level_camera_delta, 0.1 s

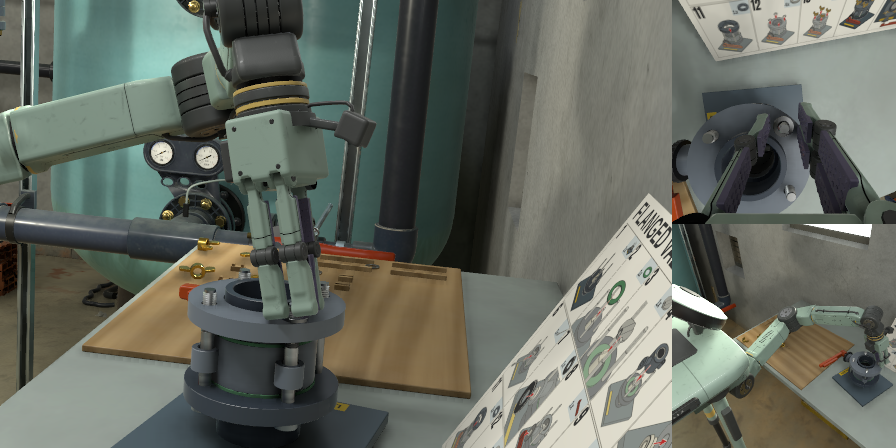R -13 213 736, 23 95 -23, -39 -12 -91, 30. Base. Camera 376, 2 20 98, 100 -8 0

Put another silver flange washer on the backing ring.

R500490501500500500507 B500500500
